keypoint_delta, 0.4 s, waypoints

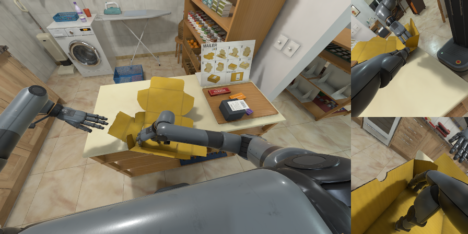R -145 628 263, -1 100 0, -100 -1 -9, 84, tips 17 -4 123, 28 97 124, 6 97 125, -17 98 121. L -469 543 309, 0 100 1, -100 0 -4, 29, tips 58 -103 74, 33 -143 96, 6 -153 101, -22 -144 97. Base. Head -12 55. Camera 1489, 0 82 57, 100 0 0

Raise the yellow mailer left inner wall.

R505500475505500500495500500t501499500i500500500m500501500r500500500 L501499500495500501504500501t500500500i500501500m500500499r500500500 B501500500 E499499
